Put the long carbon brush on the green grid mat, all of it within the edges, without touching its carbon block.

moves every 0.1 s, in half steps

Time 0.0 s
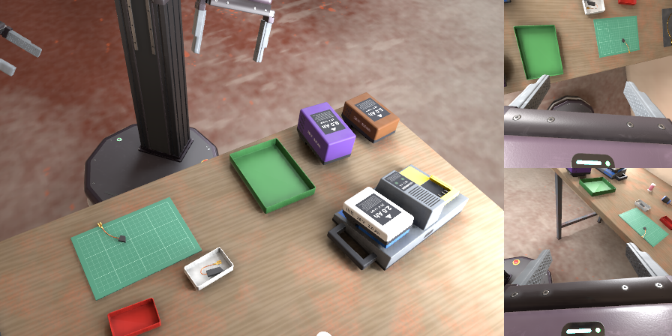C548 R388653459586548480493471404110e294572524 L495625432483589459407471475110e543536520

R499498502 L499498502500500500484
L499504498
L495510488499498498467
R499500502 L492524472496494493500
L489540453495488490463
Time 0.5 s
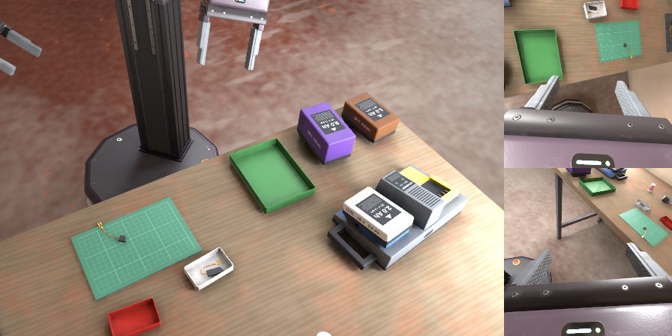C548 R388653459585548480493471404110e294572524 L494629427488589457407474473076e544538515

L486554437495486488500
L484560430493486488475
L482562428492486485500
L484562428492484485481
L484560430492484485500
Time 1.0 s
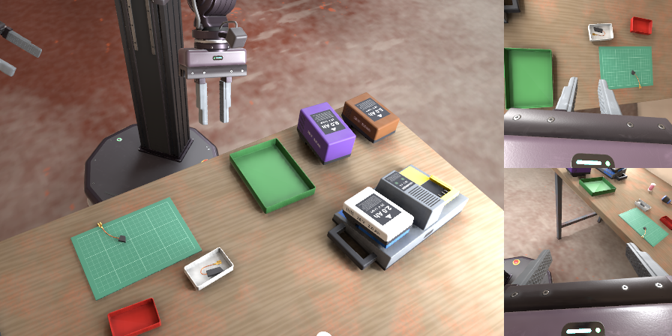C548 R388653459585548480493472404110e294572524 L489647406505587451409483461028e542557488

L482560430492484485481
L482562428492484485500
L482562428492484485500
L484560428492484485500e433564431
L484558430491482483500
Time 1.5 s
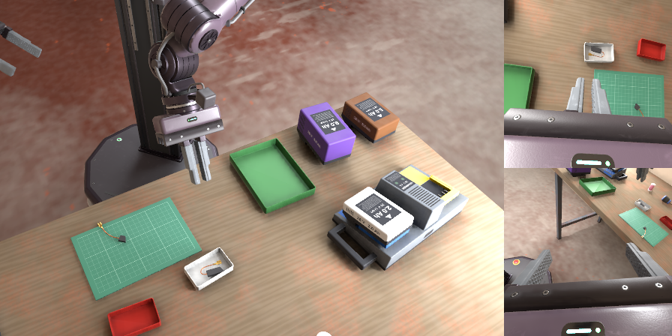C548 R388653459585548480493471404110e294572525 L485664386525582448415493448011e528577468

L483558432491482483500
L484562436492486485500
L487560440493488489500
L490558445495490490500
L493546456494492492500
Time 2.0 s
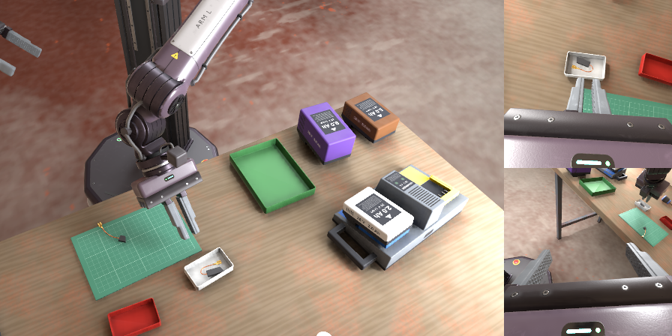C548 R388653459585548480493471404110e294572525 L481682369541575448422500438011e506590455

L494530473495494494500
L498514487
L501502496498500499500
hold
hold
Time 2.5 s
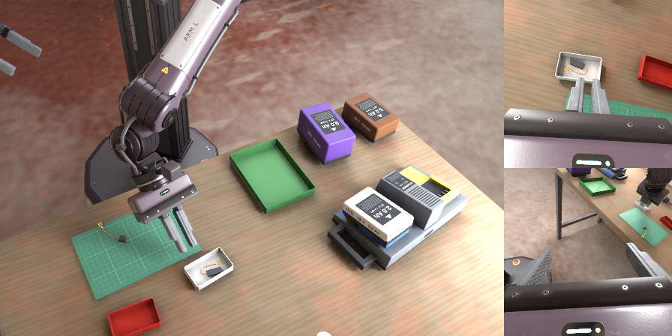C548 R388653459586548480493471404110e294572525 L480685366543573447423500436011e499593453

hold
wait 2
L501496504
hold
hold
L502498501
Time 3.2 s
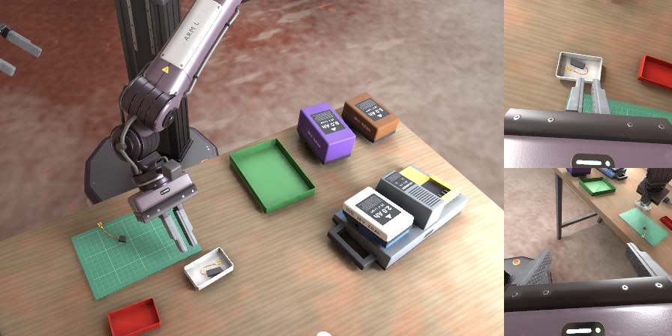C548 R388653459586548480493471404110e294572525 L480685367543573447423500437011e499593453

L512504489500502500500
L524510476500504500500
L533514468500504500500
L531518468500504500500
L520520483
